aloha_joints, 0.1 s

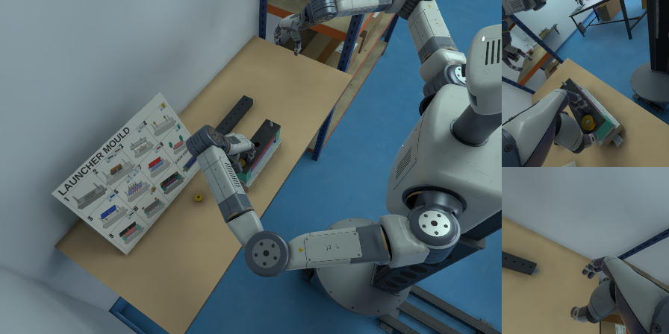R joints 106 66 -96 108 65 -81 67, 569 -361 242, 0 0 -100, 91 -42 0, 67, tips 15 6 124, 24 88 125, 7 88 125, -10 40 66, -21 39 60. L joints 77 29 -73 74 111 -86 -72, 563 86 141, 0 0 -100, 42 91 0, 43, tips 16 -19 124, 23 -76 125, 7 -77 125, -10 -41 60, -22 -40 54. Torso joints 660. Base. Camera 324 591 1045, 19 -48 -86, -93 -37 0
[1.350, 0.505, -1.266, 1.283, 1.941, -1.496, -1.250, 0.44, 0.016, -0.019, 0.124, 0.023, -0.076, 0.125, 0.007, -0.077, 0.125, -0.010, -0.041, 0.060, -0.022, -0.040, 0.054, 1.846, 1.159, -1.675, 1.890, 1.129, -1.419, 1.176, 0.70, 0.015, 0.006, 0.124, 0.024, 0.088, 0.125, 0.007, 0.088, 0.125, -0.010, 0.040, 0.066, -0.021, 0.039, 0.060, 0.660, 0.000, 0.000, 0.000]

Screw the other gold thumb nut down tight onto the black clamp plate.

[1.350, 0.505, -1.266, 1.283, 1.941, -1.496, -1.250, 0.43, 0.015, -0.018, 0.124, 0.024, -0.075, 0.126, 0.007, -0.075, 0.125, -0.010, -0.039, 0.064, -0.021, -0.040, 0.057, 1.846, 1.159, -1.675, 1.890, 1.129, -1.419, 1.177, 0.69, 0.015, 0.006, 0.124, 0.024, 0.088, 0.125, 0.006, 0.088, 0.125, -0.010, 0.040, 0.066, -0.021, 0.039, 0.060, 0.660, 0.000, 0.000, 0.000]
